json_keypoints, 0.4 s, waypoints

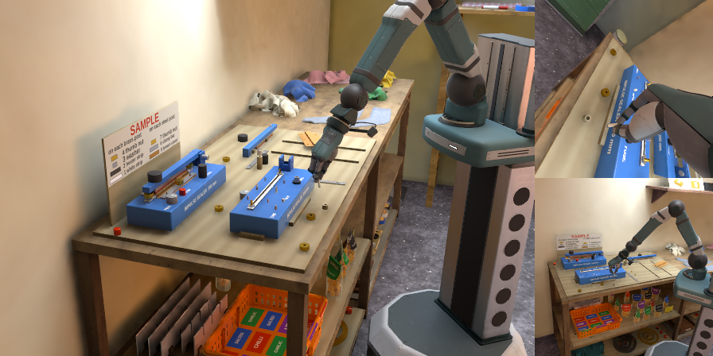R 578 100 101, 8 -27 -96, 84 54 -8, 0, tips 15 38 124, 16 55 125, 6 45 65. Base. Camera 1187 1494 701, -29 -88 -37, -95 31 1
{"arm": {"points": [568.1, 132.2, 215.7, 569.7, 94.4, 101.4, 586.4, 105.3, 99.8], "thumb": [15.2, 38.3, 124.1], "index": [16.2, 55.2, 125.3], "middle": [6.5, 45.0, 64.8]}, "base": [0.0, 0.0, 0.000]}

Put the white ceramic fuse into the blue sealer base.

{"arm": {"points": [633.7, 89.9, 255.5, 612.4, 59.6, 140.9, 630.6, 67.0, 137.3], "thumb": [15.9, 43.3, 122.6], "index": [17.1, 49.6, 123.4], "middle": [6.5, 44.9, 64.5]}}
